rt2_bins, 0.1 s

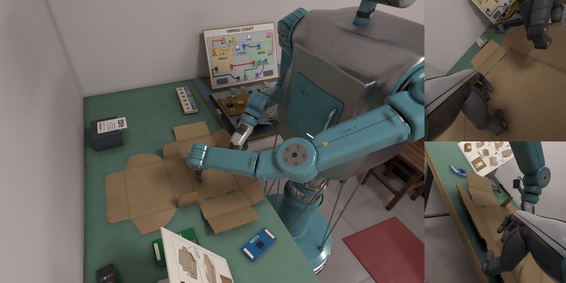R 302 -116 33, 9 4 -99, 90 42 10, 31, tips 16 15 107, 16 79 108, 6 44 74. L 464 -127 -1, 1 0 -100, 8 100 0, 29, tips 14 -16 107, 16 -78 107, 6 -44 74. Base. Camera 661 467 728, -29 -68 -67, -92 39 1

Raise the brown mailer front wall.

0 133 128 132 128 128 130 181 128 128 128 128 128 128 128 128 128 128 128 128 128 128 128 173 128 128 128 128 128 128 128 128 128 128 128 128
